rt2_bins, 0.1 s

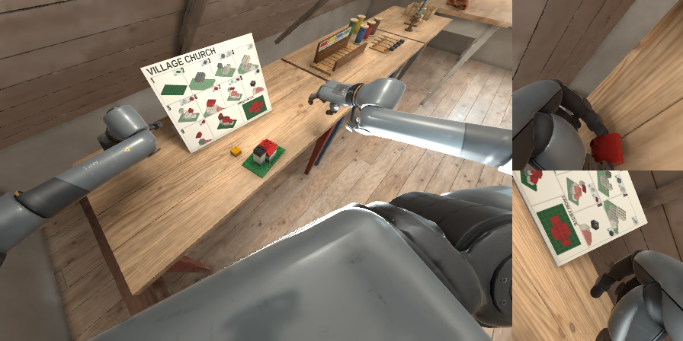R 499 -478 129, 46 -27 -85, 83 47 31, 36, tips 17 10 123, 27 82 125, 6 43 75, -13 40 66. L 638 230 52, -10 33 -94, -85 -53 -10, 13, tips 14 -25 123, 25 -65 125, 6 -43 68, -13 -40 59. Camera 113 -30 532, 48 -23 -84, -43 -90 0

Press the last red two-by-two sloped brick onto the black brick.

0 128 128 128 128 128 128 159 128 128 128 128 128 128 128 128 128 128 128 128 120 111 133 128 128 102 255 128 128 128 128 128 128 128 128 128 128 128 128
